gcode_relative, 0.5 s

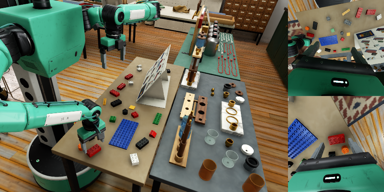R 448 -240 774, 0 0 -100, -36 -93 0, 82. L 411 16 1073, 0 0 -100, 25 97 0, 110. Base. Camera 823 -685 1475, -27 76 -59, 92 38 8

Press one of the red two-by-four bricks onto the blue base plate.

T1 G91 G1 X-2.9 Y-0.6 Z-4.7 A0.0 B0.4 C0.7 S82.0
T2 G91 G1 X0.5 Y-0.2 Z-0.2
